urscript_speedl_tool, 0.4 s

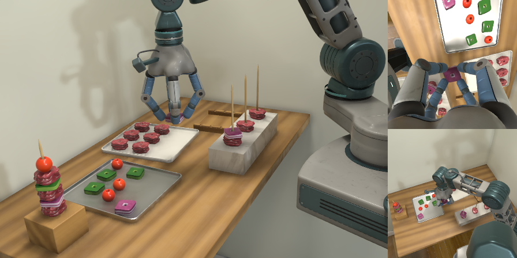R -63 349 895, -1 100 0, -12 0 99, 38, tips 0 -28 157, 29 0 157, 0 29 157, -28 0 157. Base. Camera 507, -2 40 92, 100 5 0

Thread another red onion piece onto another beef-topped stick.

speedl(in_tool([-0.160, 0.078, -0.137, 0.01, 0.00, 0.16]), a=5)
rq_move(219)
set_thumb([0.000, 0.000, 0.000])
set_index([0.000, 0.000, 0.000])
set_middle([0.000, 0.000, 0.000])
set_ring([0.000, 0.000, 0.000])
set_base([0.000, 0.000, 0.000])
